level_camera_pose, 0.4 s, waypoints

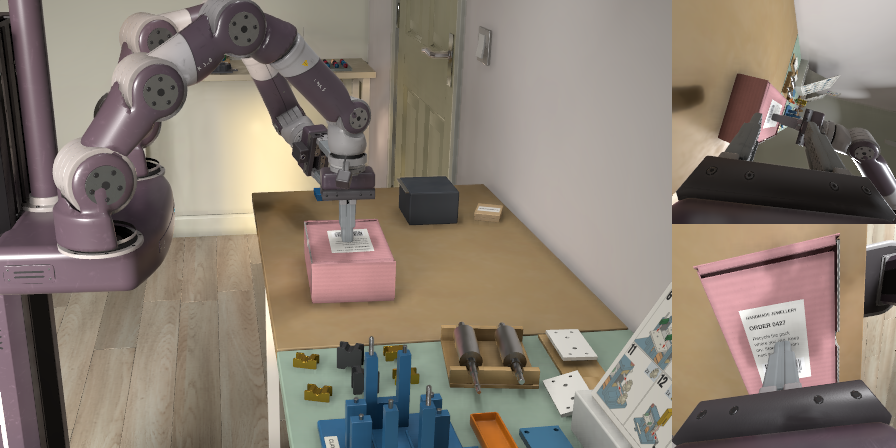R 24 560 1474, 0 100 -1, -100 0 -10, 0. L 5 500 1649, 46 30 -83, 14 -95 -26, 60. Base. Camera 646, 0 34 94, 100 -1 0
R506640618500600499400500490000 L501625662546530417514405474060 B500500500

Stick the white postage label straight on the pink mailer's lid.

R506638619500600500400500490000 L501625662546530417515405474060
